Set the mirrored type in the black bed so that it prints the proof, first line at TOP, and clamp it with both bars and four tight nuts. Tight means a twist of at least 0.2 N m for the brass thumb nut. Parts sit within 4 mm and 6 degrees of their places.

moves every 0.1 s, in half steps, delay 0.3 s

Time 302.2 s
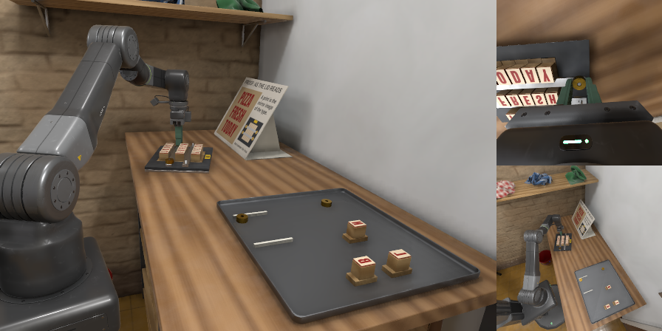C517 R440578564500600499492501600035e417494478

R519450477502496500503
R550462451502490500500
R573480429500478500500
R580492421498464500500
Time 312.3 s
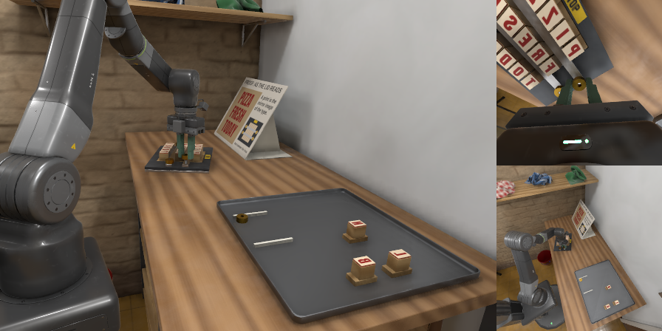C517 R456576511500600500590500457026e424462444

R499506496
R500504498500528500500
R500502498500576500500
R500500498500608500500
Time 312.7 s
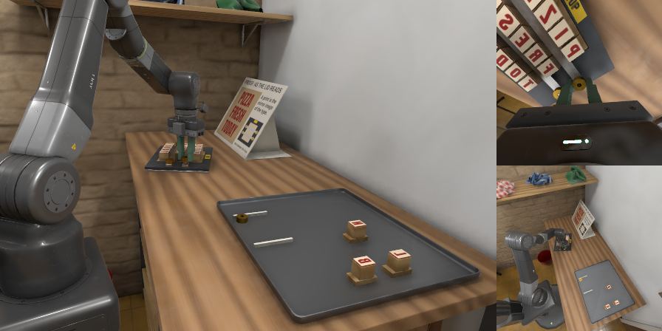C517 R456577511500600500589500455026e424463445

R500500498502618500500
R500500498502622500500
R500500498500622500500
R500500498500622500500
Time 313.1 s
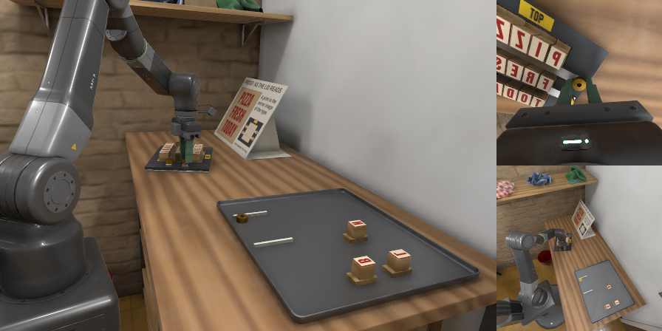C517 R456578511500600500542500409026e424463445

R500500498500622500500
R500500498500622500500
R500500498500622500500
R500500498500622500500
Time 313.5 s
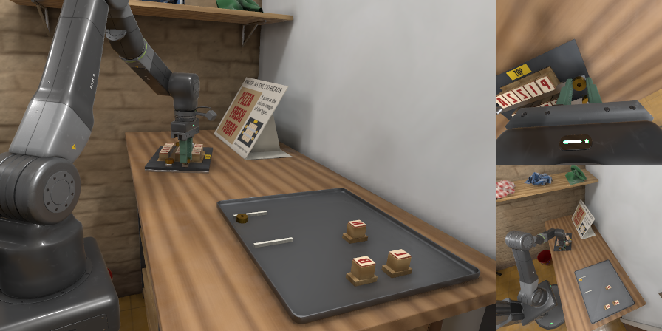C517 R456578511500600500455500411026e424463445

R500500500500622500500
R500500500500620500500
R500500500500620500500
R500500500500622500500
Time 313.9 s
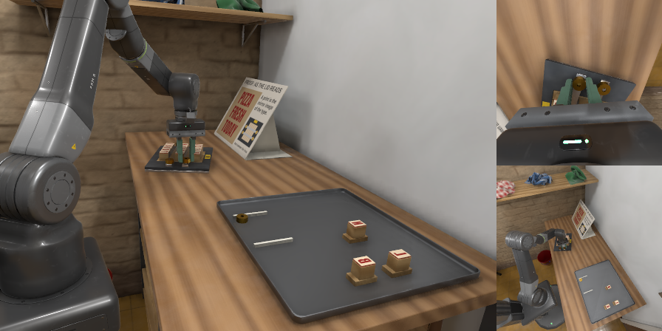C517 R456578511500600500400500491026e424463445

R500500500500622500500
R500500500500622500500
R500500500500622500500
R500500500500622500500
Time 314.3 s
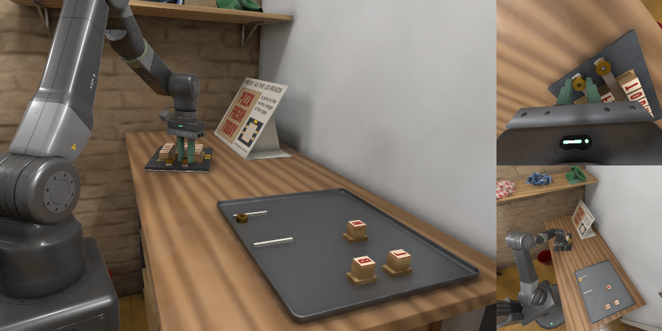C517 R456578511500600500431500572026e424463445

R500500498500622498500
R500500498500622498500
R500500498500622500500
R500500498500620500500
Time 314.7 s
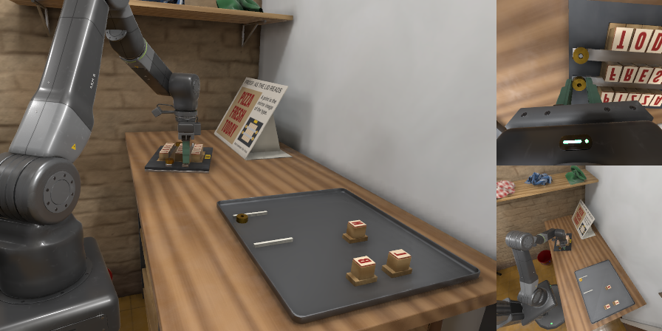C517 R456578511500600500514500599026e424463445

R500500498500620500500
R500500498500622500500
R500500498500622500500
R500500498500596500510
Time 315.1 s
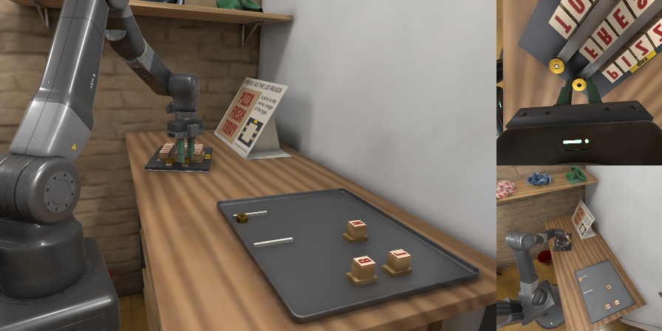C517 R456578511500600500586500551026e424463445

R500500498500548500508
R500500498500488500500
R500500498500428500500
R500500498500390500500
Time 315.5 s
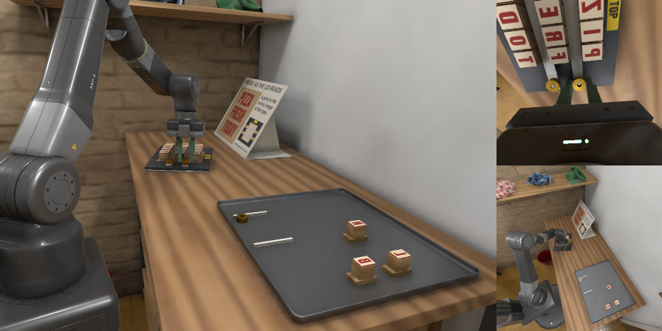C517 R456578511500600500600500499026e424463445

R500498498500378500500
R501498498500378500500
R501498498500380502500
R500498498500380502500
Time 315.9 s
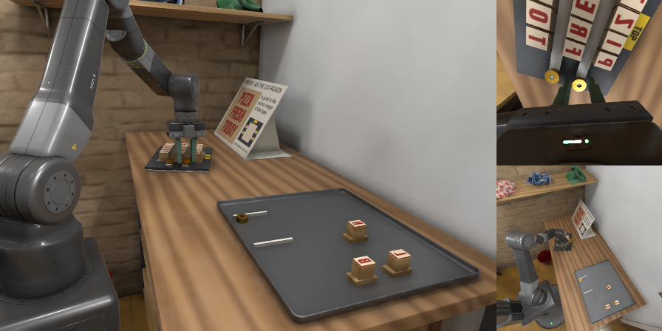C517 R456578511500600499578500563034e424463445

R500498498500378500500
R499498496500378500500
R499498496500378500500
R501498498500378500500
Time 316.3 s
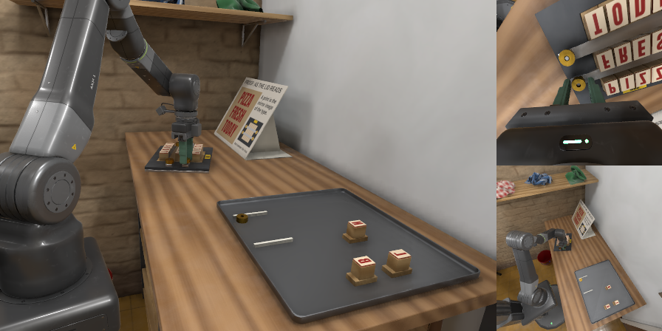C517 R456578511500600500489500599034e424463445

R500498498500378500500
R500500498500378502500
R499498496500378502500
R501498498500380500500
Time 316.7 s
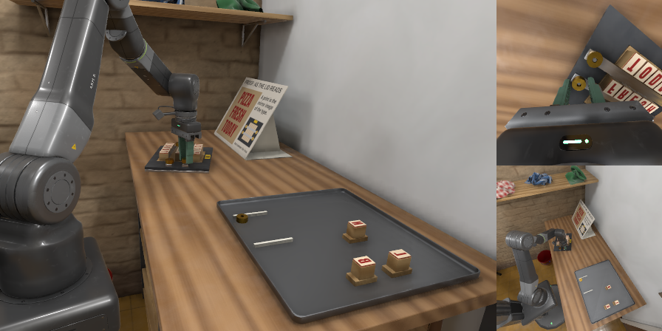C517 R456578511500600500421501562034e424463445

R500498498500380500500
R500500498500378500500
R499498496500378500500
R499498496500378500500
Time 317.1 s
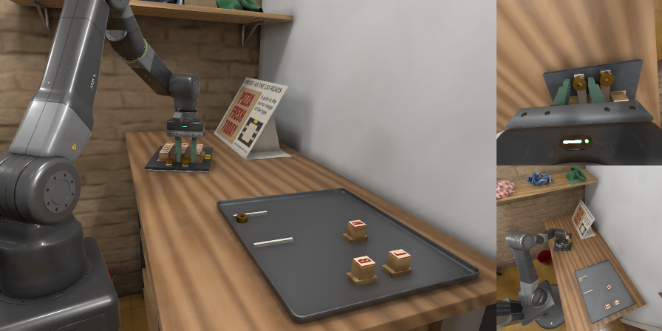C517 R456578511500600499403500478034e424463445

R500498498502378500500
R500498498502378500500
R501498498500380500500
R501498498500380500500
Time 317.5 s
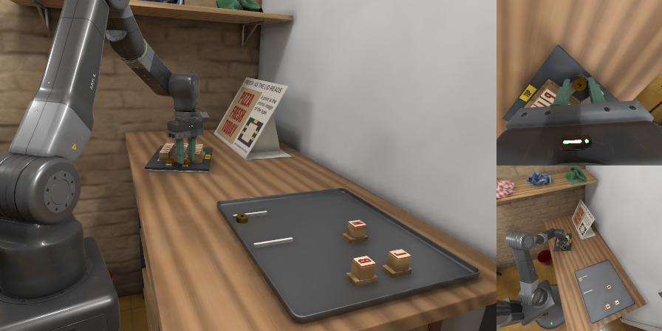C517 R456578511500600500457500410034e424463445

R500498498500378500500
R499498496500378500500
R499498496500378500500
R500498498500406502467
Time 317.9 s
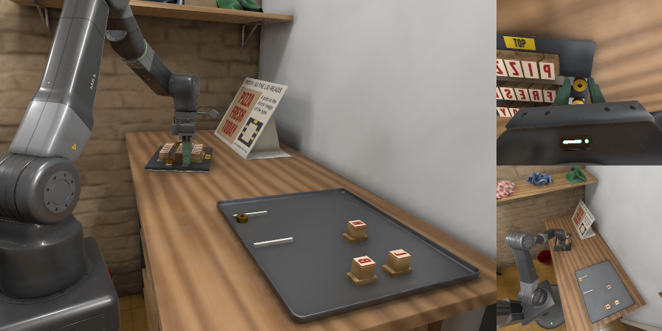C517 R456578511500600500544500410034e424463445

R500498498500452502500
R501500498500486500500
hold
hold
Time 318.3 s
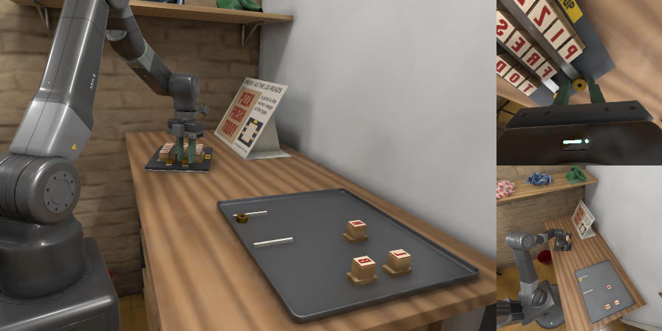C517 R456578511500600500590500456026e424463445

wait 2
R500500498500550500500
R500500498500600500500
R500500498500620500500
R500500498500622500500
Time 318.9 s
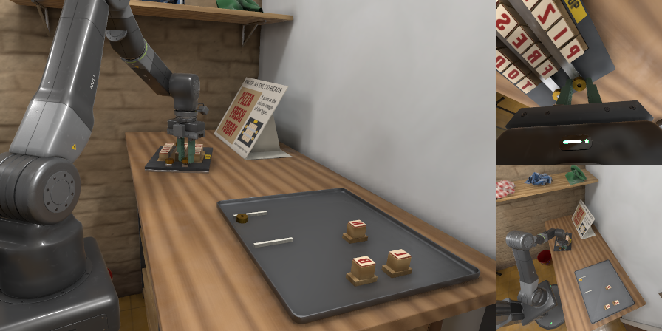C517 R456578511500600500583500445026e424463445

R500500498500622498500
R500500498500622498500
R498500499500620500500
R498500499500620500500
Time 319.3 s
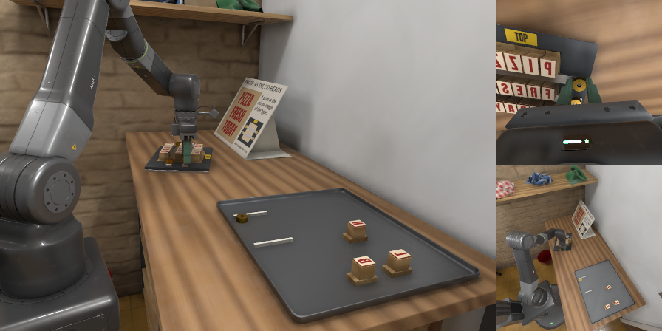C517 R456578511500600500509500400026e424463445

R498500500500622500500
R498500500500622500500
R500500500500622500500
R500500500500622500500
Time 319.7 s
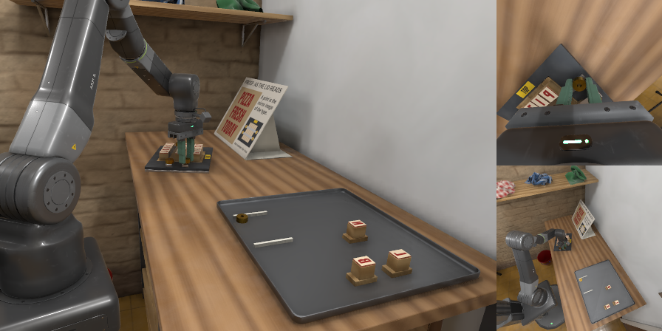C517 R456578511500600500421500439026e424463445

R500500500500622500500
R500500500500622500500
R500500500502622500500
R500500500501622498500
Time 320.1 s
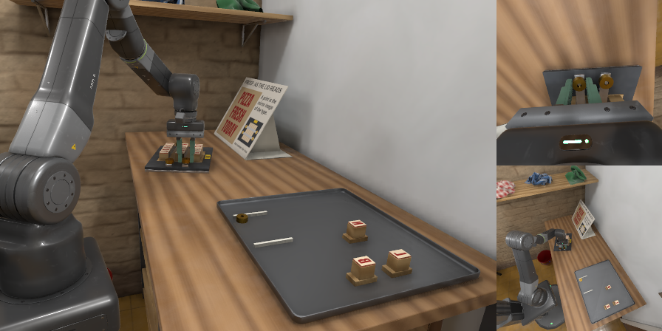C517 R456578511500600499401500513026e424463445

R500500500500622498500
R502500500500620500500
R502500500500620500500
R502500500500622500500
